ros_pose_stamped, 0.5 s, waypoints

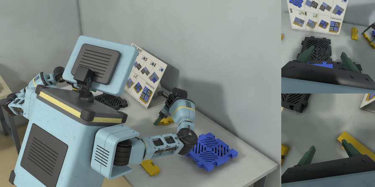R 575 -53 880, -15 50 -86, 96 29 0, 88. L 467 368 986, 74 -35 -57, -43 -90 0, 88. Base. Camera -652 -1029 1978, 64 58 -51, 66 -75 -3
right_pose: {position: {x: 0.5753, y: -0.0525, z: 0.8801}, orientation: {x: -0.572, y: -0.775, z: -0.161, w: 0.215}}
right_gripper: {position: 0.0879}
left_pose: {position: {x: 0.4671, y: 0.3678, z: 0.9865}, orientation: {x: 0.864, y: -0.192, z: 0.454, w: 0.103}}
left_gripper: {position: 0.0879}
base: {forward: 0.0000, left: 0.0000, turn_left: 0.000}

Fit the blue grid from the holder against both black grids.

right_pose: {position: {x: 0.6352, y: -0.1935, z: 0.8857}, orientation: {x: -0.421, y: -0.905, z: -0.031, w: 0.058}}
left_pose: {position: {x: 0.4670, y: 0.3678, z: 0.9867}, orientation: {x: 0.864, y: -0.192, z: 0.453, w: 0.103}}
